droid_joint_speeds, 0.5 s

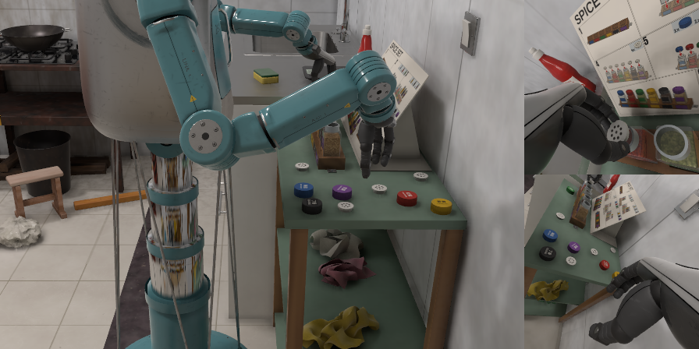R joints 17 34 4 103 65 -95 -47, 422 -309 213, 0 0 -100, 50 86 0, 54, tips 15 12 124, 21 81 126, 4 81 125. L joints 0 55 -13 109 19 -74 68, 410 452 138, 0 0 -100, -77 -64 0, 30, tips 15 -23 124, 21 -69 125, 4 -68 125. Torso joints 480. Base. Camera 188 -1385 680, 2 91 -41, 100 -2 1

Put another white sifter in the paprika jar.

[0.00, 0.00, 0.00, 0.00, 0.00, 0.00, 0.00, 0.44, 0.000, 0.000, 0.000, 0.000, 0.000, 0.000, 0.000, 0.000, 0.000, -0.01, 0.00, 0.00, -0.01, 0.00, 0.01, 0.00, 0.84, 0.000, 0.000, 0.000, 0.000, 0.000, 0.000, 0.000, 0.000, 0.000, 0.000, 0.000, 0.000, 0.000]
